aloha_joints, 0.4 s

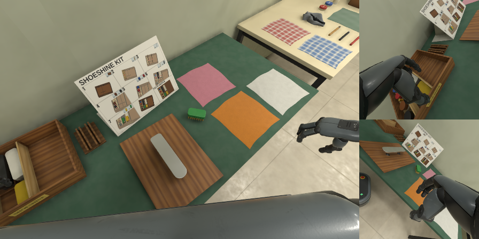R joints -37 39 39 125 85 -84 -54, 302 -464 225, 1 0 -100, 71 71 0, 51, tips 17 12 124, 27 80 125, 6 80 125, -13 40 66. L joints -52 20 40 137 59 -64 -19, 233 507 208, 0 1 -100, -100 -8 0, 46, tips 16 -4 123, 27 -88 125, 6 -44 75, -13 -40 66. Torso joints 804. Base. Head -6 58. Camera 118 -7 744, 52 -5 -85, -10 -100 0
[-0.911, 0.353, 0.692, 2.389, 1.029, -1.114, -0.337, 0.47, 0.016, -0.004, 0.123, 0.027, -0.088, 0.125, 0.006, -0.044, 0.075, -0.013, -0.040, 0.066, -0.638, 0.673, 0.675, 2.190, 1.489, -1.463, -0.941, 0.54, 0.017, 0.012, 0.124, 0.027, 0.080, 0.125, 0.006, 0.080, 0.125, -0.013, 0.040, 0.066, 0.804, 0.000, 0.000, 0.000, -0.099, 1.018]

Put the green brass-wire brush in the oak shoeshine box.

[-0.907, 0.354, 0.685, 2.393, 1.019, -1.114, -0.329, 0.47, 0.016, -0.004, 0.123, 0.027, -0.088, 0.125, 0.006, -0.044, 0.074, -0.013, -0.040, 0.066, -0.636, 0.674, 0.672, 2.191, 1.486, -1.462, -0.937, 0.53, 0.017, 0.012, 0.124, 0.026, 0.080, 0.125, 0.006, 0.080, 0.125, -0.013, 0.040, 0.067, 0.804, 0.000, 0.000, -0.010, -0.096, 1.018]
